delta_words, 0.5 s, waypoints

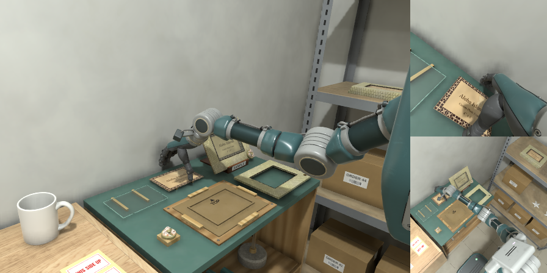R -72 459 936, -4 100 1, -75 -4 66, 96, tips 15 -19 119, 21 113 120, 4 114 121, -12 115 117, -28 112 97. Base. Camera 1273, 2 34 94, 100 -5 0

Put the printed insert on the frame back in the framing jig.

R left 1 down 30t500500500i500500500m500500500r500500500l500500500
